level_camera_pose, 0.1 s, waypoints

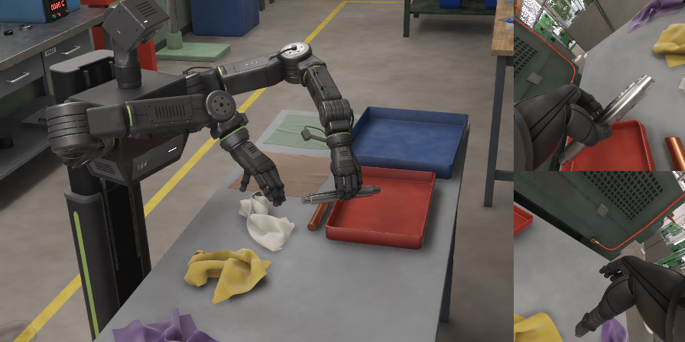R -25 690 1355, 0 100 0, 82 0 -58, 81, tips 13 -10 103, 18 89 104, 3 90 105, -11 90 102, -24 88 86. L 165 812 1570, 0 100 0, -16 0 99, 21, tips 13 -22 104, 17 -56 105, 3 -56 105, -10 -55 102, -23 -51 92. Base. Camera 1757, -2 43 90, 100 5 0
R494673589500600500582500442081t500500500i500500500m500500500r500500500l500500500 L541703642500600500484500599021t500500500i500500500m500500500r500500500l500500500 B500500500

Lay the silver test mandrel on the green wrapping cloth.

L540702651500600500464500593007t503460479i499523490m501512495r500505499l500500499
